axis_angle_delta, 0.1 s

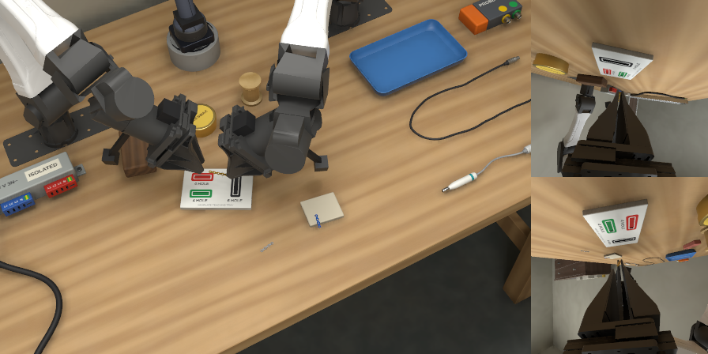R 309 -123 84, 39 68 -62, -89 46 -5, 16. L 338 -72 62, -39 -69 -62, 87 -49 1, 4. Camera 990 -293 1033, -52 22 -82, 46 89 -5

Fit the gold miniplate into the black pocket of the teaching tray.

right position: 0.7 0.7 -0.3; rotation: -0.28 0.94 0.18 1.6
left position: 0.0 0.0 0.0; rotation: 0.12 -0.24 -0.96 0.1; gripper: 0.3
